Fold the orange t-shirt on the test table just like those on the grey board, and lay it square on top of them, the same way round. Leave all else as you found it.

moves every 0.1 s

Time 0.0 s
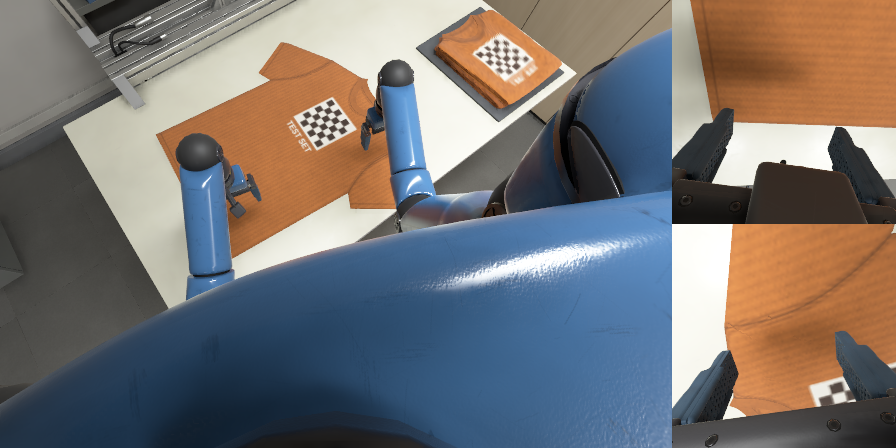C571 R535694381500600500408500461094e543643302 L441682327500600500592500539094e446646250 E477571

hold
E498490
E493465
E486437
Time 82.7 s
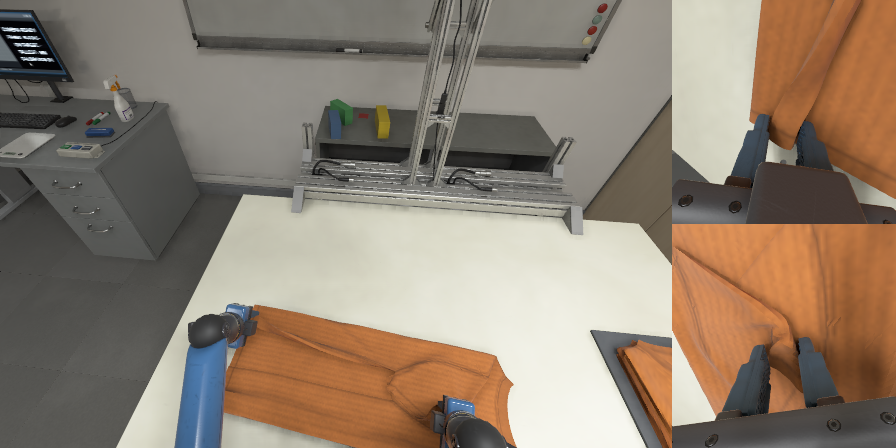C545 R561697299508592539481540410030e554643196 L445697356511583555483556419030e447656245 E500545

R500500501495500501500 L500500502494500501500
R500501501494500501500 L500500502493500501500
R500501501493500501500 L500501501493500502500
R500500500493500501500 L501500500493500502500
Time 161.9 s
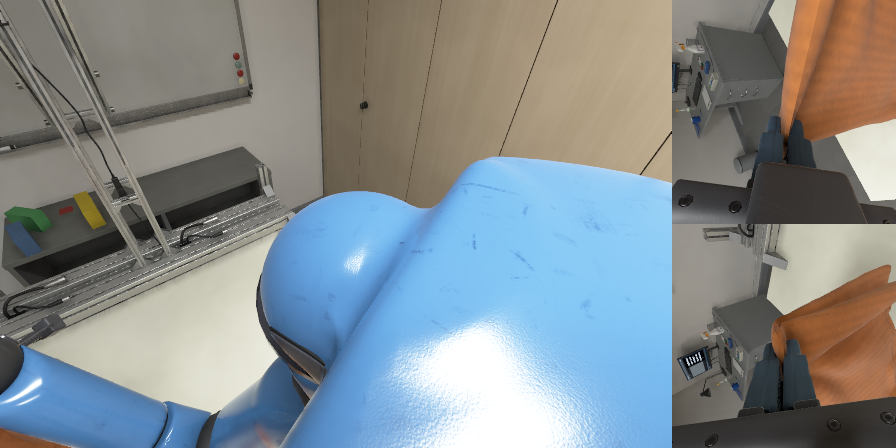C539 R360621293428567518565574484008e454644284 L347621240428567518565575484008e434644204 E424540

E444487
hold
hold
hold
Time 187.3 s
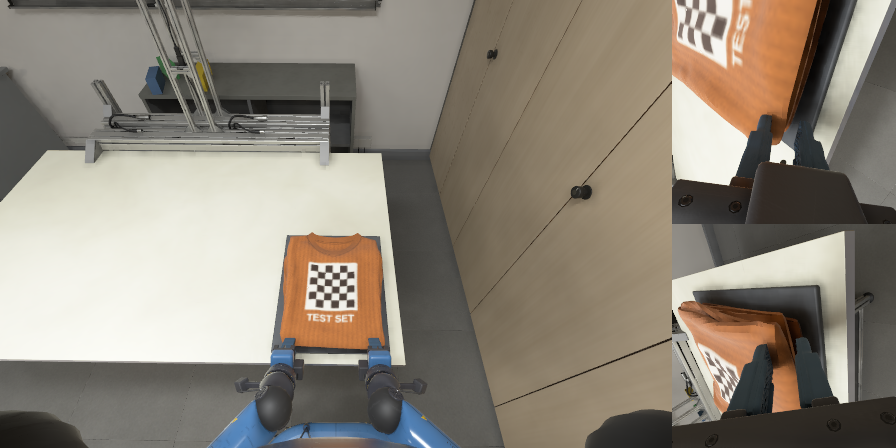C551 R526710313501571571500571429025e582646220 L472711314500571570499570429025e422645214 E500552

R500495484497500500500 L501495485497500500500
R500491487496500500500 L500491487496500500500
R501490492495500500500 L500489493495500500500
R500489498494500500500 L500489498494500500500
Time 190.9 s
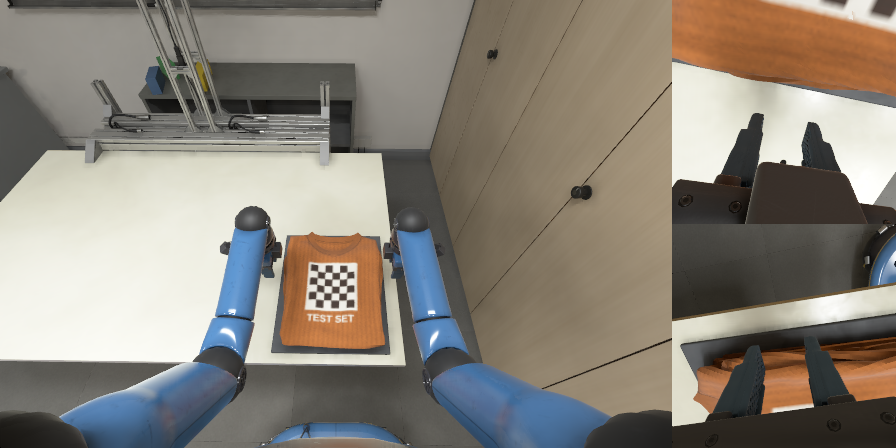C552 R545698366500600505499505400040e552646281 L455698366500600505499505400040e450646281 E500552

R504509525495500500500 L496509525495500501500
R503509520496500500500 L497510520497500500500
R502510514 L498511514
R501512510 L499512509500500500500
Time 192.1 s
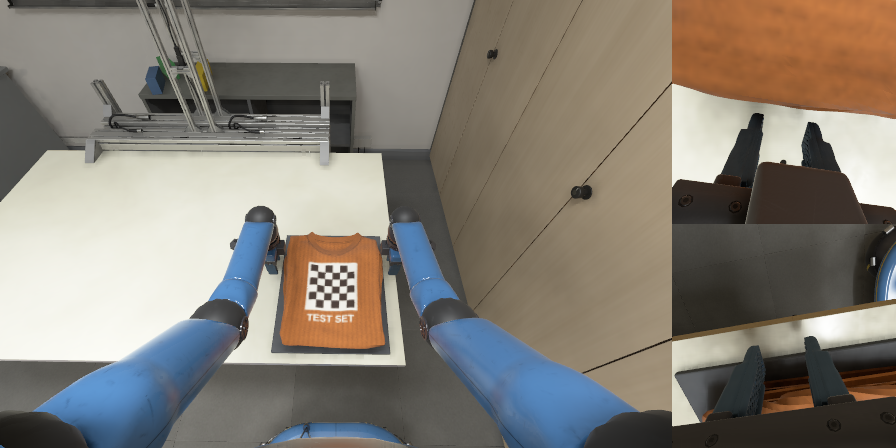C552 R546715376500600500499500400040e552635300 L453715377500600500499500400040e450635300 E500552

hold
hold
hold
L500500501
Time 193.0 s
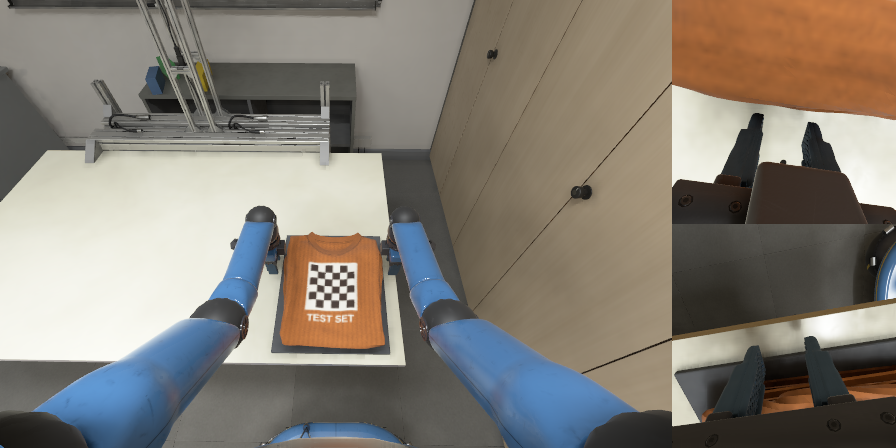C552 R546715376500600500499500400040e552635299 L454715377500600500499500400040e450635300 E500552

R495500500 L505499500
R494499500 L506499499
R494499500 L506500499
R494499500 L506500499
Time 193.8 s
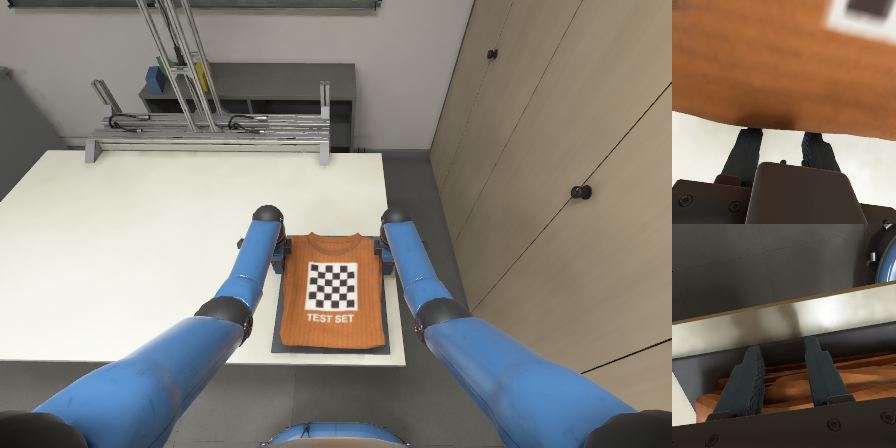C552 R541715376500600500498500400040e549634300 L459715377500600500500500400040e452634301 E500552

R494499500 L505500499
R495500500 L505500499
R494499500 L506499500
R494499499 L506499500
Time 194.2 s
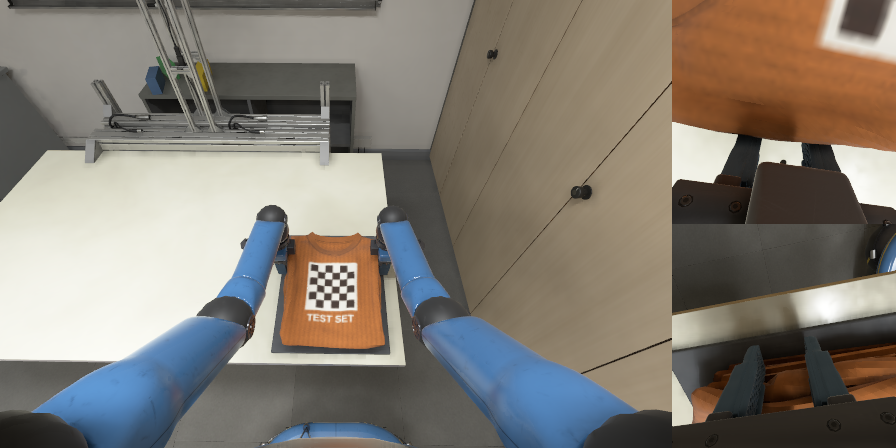C552 R538714377501600500498500400040e548634300 L461714377500600500500500400040e453634301 E500552

R495500499 L505500499
R495501499 L505501499
R500501500 L500500500
hold
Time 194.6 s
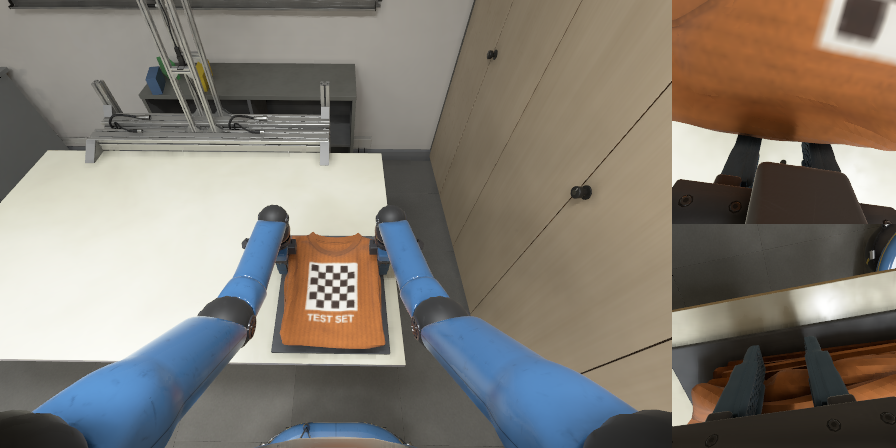C551 R538714377501600500499500400040e548634300 L461714377500600500500500400040e454634301 E500552

L499501500
hold
hold
hold
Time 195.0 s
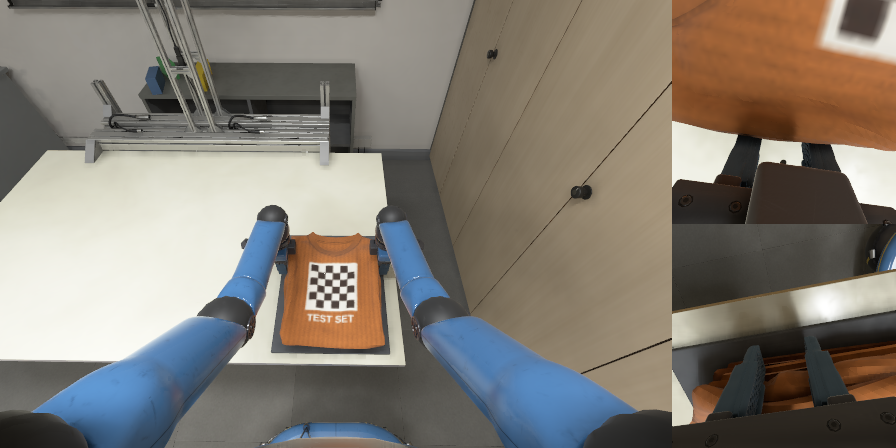C552 R538714376500600500499500400040e548634300 L461715377500600500500500400040e453634301 E500552

R513496498 L487495499
R524491497500499501507 L476491498500501500507
R519488497 L480488497
R511486497500500500514 L489485497500500500514
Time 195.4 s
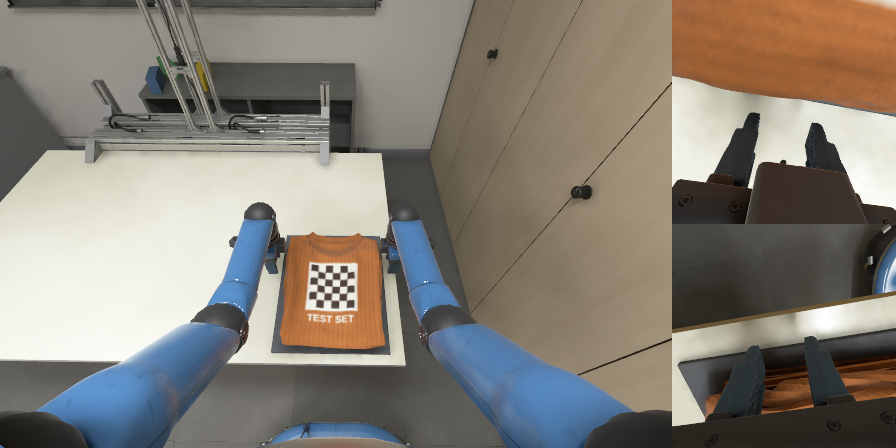C552 R545710375499600500499500400040e551636297 L454710376500600500499500400053e450636298 E500552

R507484496 L494484496
R505483496500500500520 L495483496500500500506
R505484495 L495484495
R506483494500500500507 L494484494500500500507
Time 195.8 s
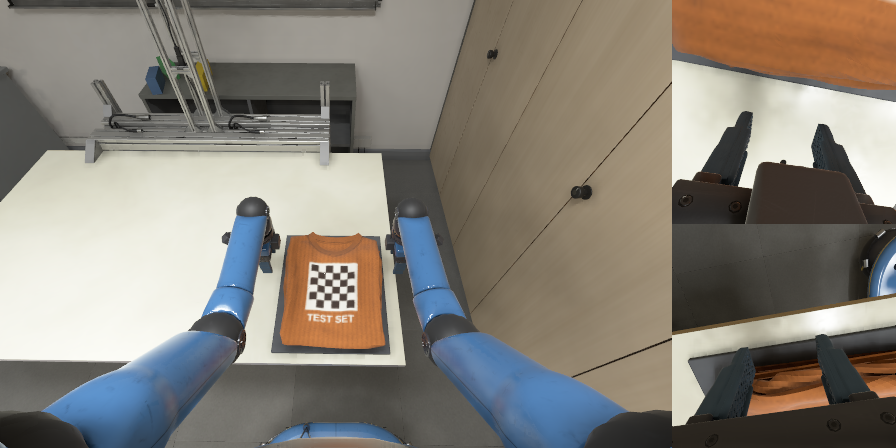C552 R548703373499600500499500400066e553639294 L451703374500600500499500400066e449638295 E500552

R507483493501500500500 L493483493501500500500
R507484492501500500507 L494483492501500500507
R506484492502500500500 L494484492502500500500
R506485492502500500507 L494485492502500500507
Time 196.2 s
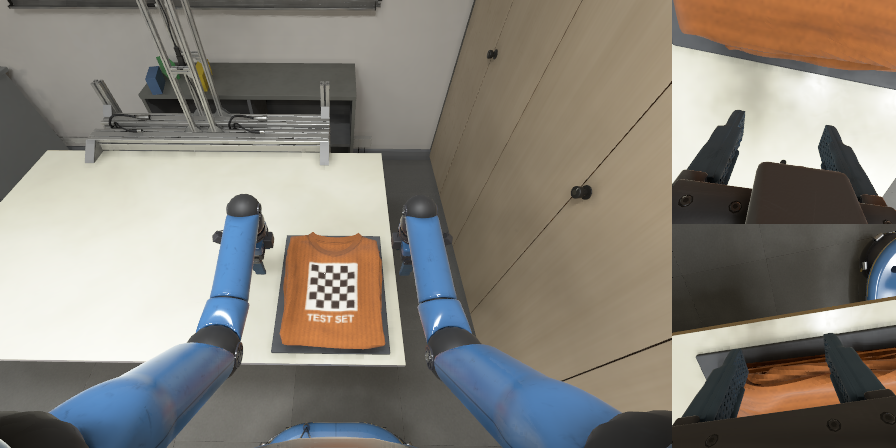C552 R551696370499600503499503400080e554642289 L448696371500600503499503400080e448641290 E500552

R505486492502500500500 L495486492502500500500
R504487491502500500506 L495488491502500500506
R504489491502500499500 L496489491502500500500
R503490492502500499507 L497490492502500500507
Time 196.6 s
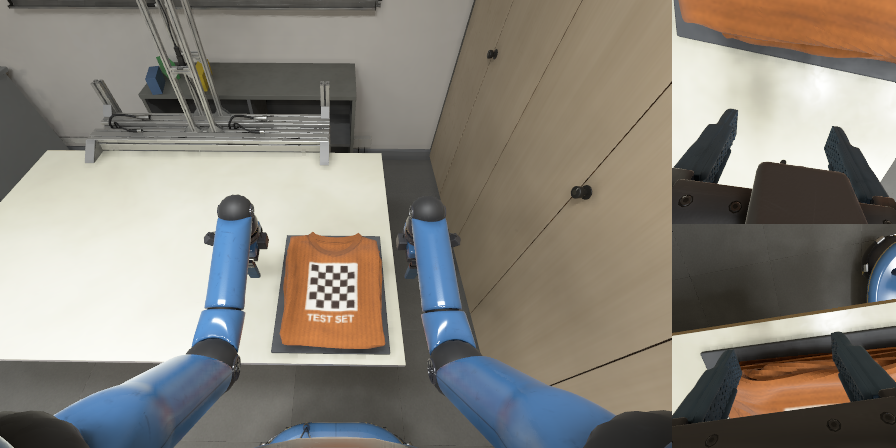C552 R553690366500600507499507400093e555645284 L446690367501600507499507400093e447644285 E500552

R502491492502500500500 L498491493502500500500
R502493493502500500500 L498493493502500500500
R501496497 L499495496
hold
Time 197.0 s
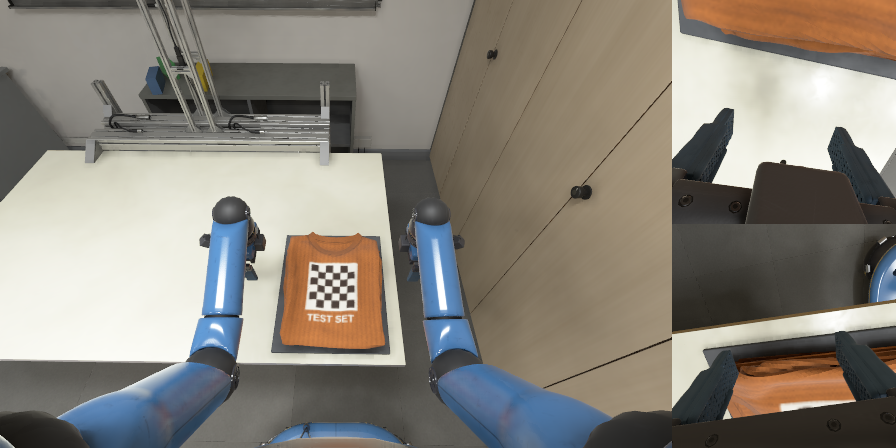C551 R553688364500600509499509400094e555646281 L446687365501600509499509400094e447646282 E500552

hold
hold
R500497491502500501500 L500499492502500501500
R500495482504500501500 L499497482504499501500
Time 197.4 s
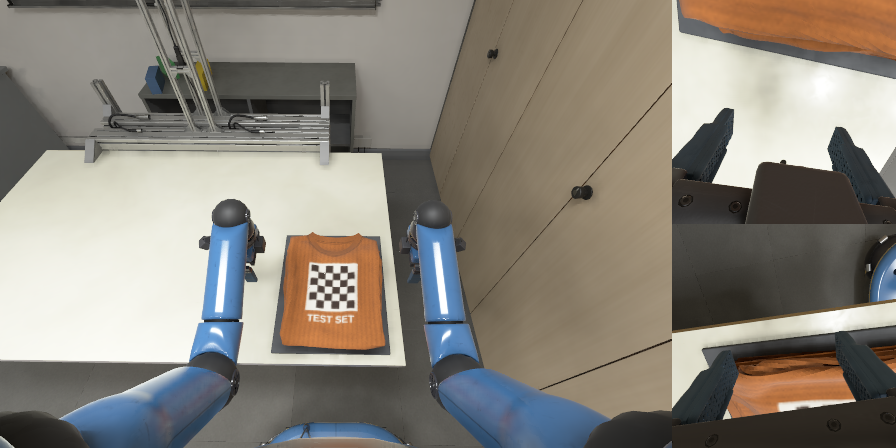C552 R553687361499599511499511401094e555647278 L446687362500599511499511401094e447646279 E500552

R501494476506500500500 L499494475506499500500
R501493473507500500500 L499493473507500500500
R501493470507500500500 L499494471507501500500
R501494470507500500500 L499494470507500500500
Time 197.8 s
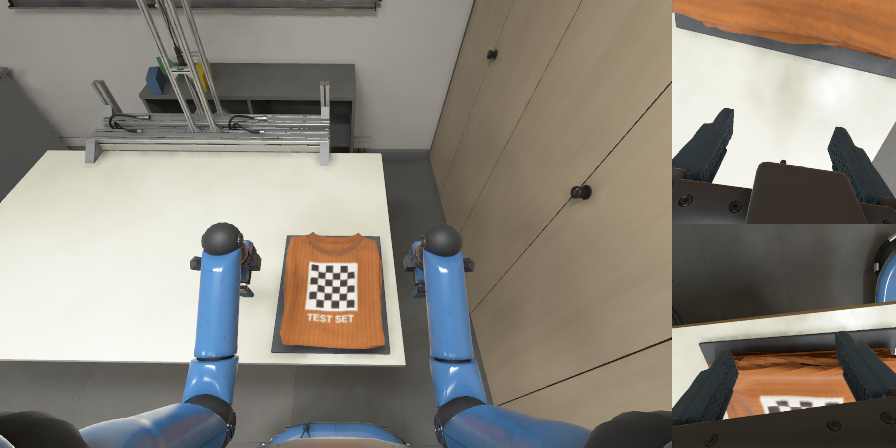C551 R554684349499598521499521402094e555652264 L445684350500598521499521402094e447651265 E500552

R501494470507500500500 L499494470507500500500
R501494470507500500500 L499493470507500500500
R501494471507500500500 L499494470507500500500
R501494472506500500500 L499494472506500500500
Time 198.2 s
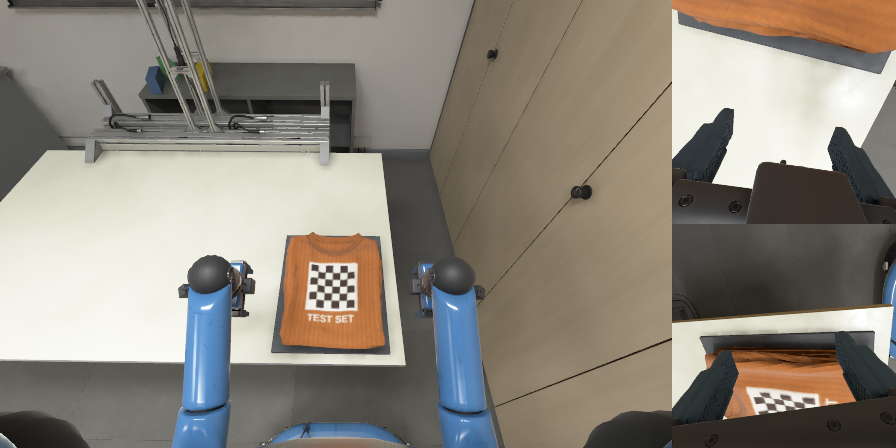C551 R554681336499595532499532405094e556654245 L445682337500595532499532405094e448654245 E500552

R501495476506500500500 L499495476505500500500
R500496481505500500500 L499496481505500500500
R500498490 L500498490
R500500497
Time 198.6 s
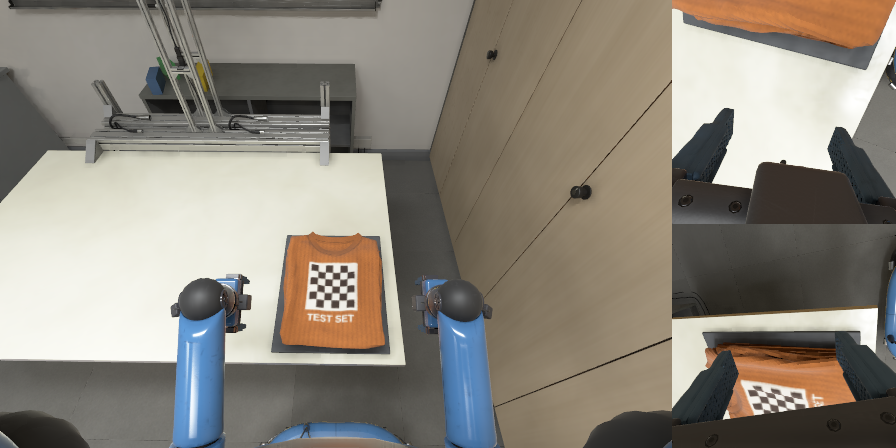C551 R554680330500593538499538407094e556653233 L445680331500593538499538407094e448653234 E500552

hold
hold
hold
hold
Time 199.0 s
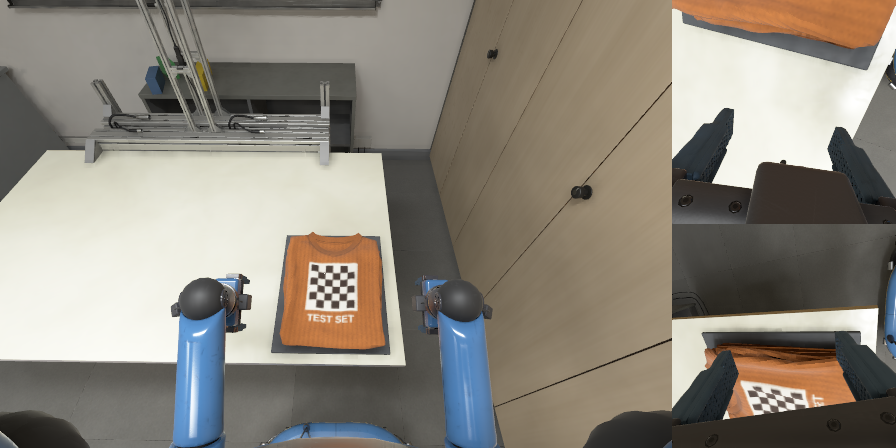C552 R554680329499593537499537407094e556653232 L445680330500593537499537407094e448653233 E500552

L499499498
hold
R500500500
hold
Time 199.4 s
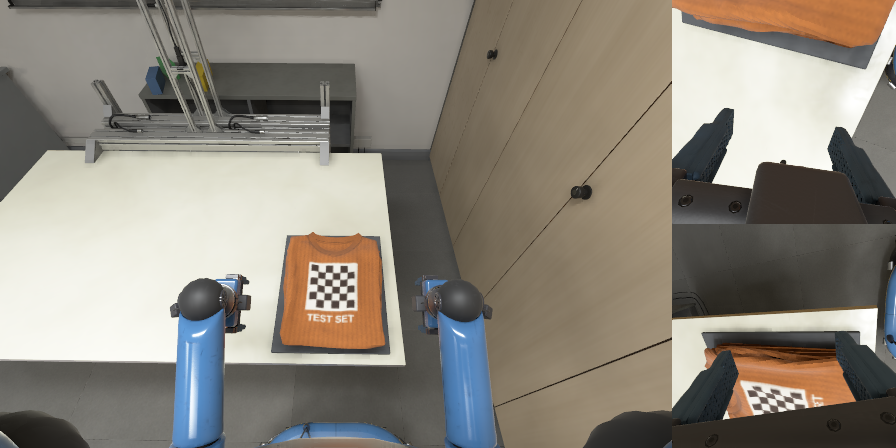C551 R554680329499593537499537407094e556653232 L444680330500593537499537407094e448653233 E500552

hold
L500500500
hold
hold
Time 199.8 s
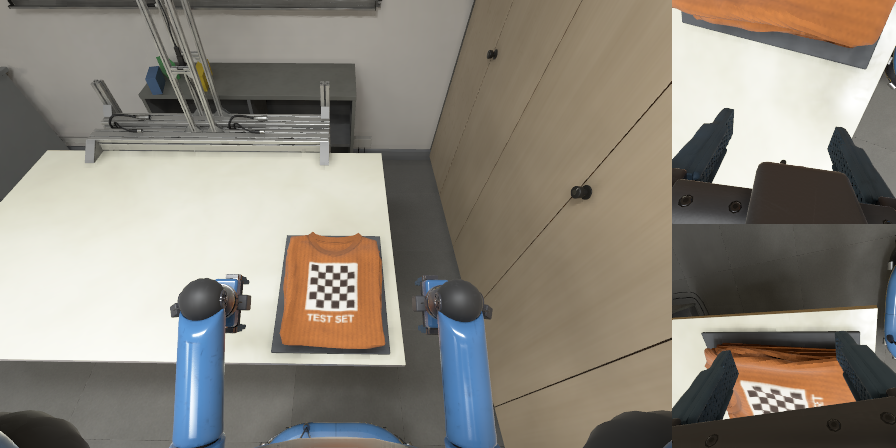C551 R554680329499593537499537407094e556653232 L444680330500593537499537407094e448653233 E500552

hold
hold
hold
hold
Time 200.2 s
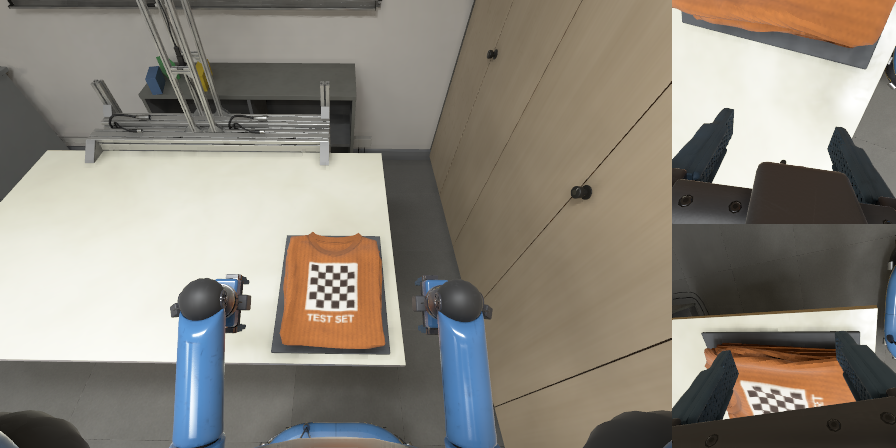C552 R554680329499593537499537407094e556653232 L444680330500593537499537407094e448653233 E500552

done
